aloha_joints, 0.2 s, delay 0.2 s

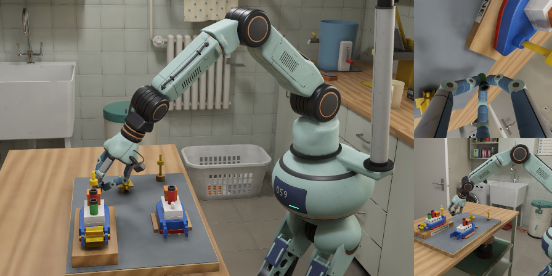R joints 2 36 83 -30 28 47, 672 -82 103, 45 -25 -86, 78 -37 51, 14, tips 0 -13 146, 14 7 146, -14 8 146. Torso joints 273. Base. Camera 1234 1145 676, -56 -76 -31, -81 58 3
[0.034, 0.636, 1.449, -0.516, 0.486, 0.827, 0.10, 0.000, -0.013, 0.146, 0.014, 0.007, 0.146, -0.014, 0.008, 0.146, 0.273, 0.000, 0.000, 0.000]

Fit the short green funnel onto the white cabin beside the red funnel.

[-0.039, 0.492, 1.479, -0.312, 0.650, 0.535, 0.00, 0.000, -0.006, 0.142, 0.003, 0.002, 0.140, -0.003, 0.002, 0.140, 0.273, 0.000, 0.000, 0.000]
